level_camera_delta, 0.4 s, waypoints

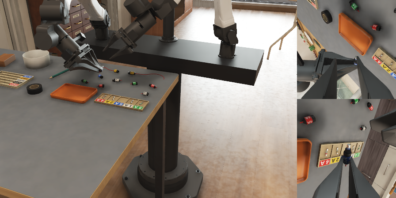R -177 414 975, 68 71 -18, 71 -70 -12, 11. L -147 380 1034, -75 59 -31, 63 77 -8, 34. Camera 1311, -1 48 88, 100 1 0

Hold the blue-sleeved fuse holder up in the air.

R500500500500500500490 L496524484502497498485
